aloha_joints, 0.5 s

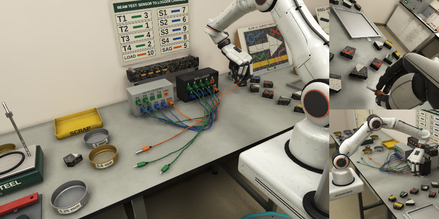R joints 10 42 76 -59 113 111, 595 -199 81, 2 -2 -100, -89 -46 -1, 9, tips 21 50 177, 34 79 178, 9 81 178, -14 59 80, -31 59 73. Torso joints 468. Base. Camera -204 583 539, 80 -35 -49, -44 -89 -9
[0.176, 0.728, 1.318, -1.037, 1.969, 1.941, 0.06, 0.021, 0.050, 0.177, 0.034, 0.079, 0.178, 0.009, 0.081, 0.178, -0.014, 0.059, 0.080, -0.031, 0.059, 0.073, 0.468, 0.000, 0.000, 0.000]

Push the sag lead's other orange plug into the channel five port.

[0.087, 0.562, 1.507, -1.073, 1.783, 1.830, 0.00, 0.024, 0.079, 0.166, 0.031, 0.065, 0.173, 0.008, 0.068, 0.172, -0.014, 0.061, 0.080, -0.030, 0.059, 0.072, 0.468, 0.000, 0.000, 0.000]
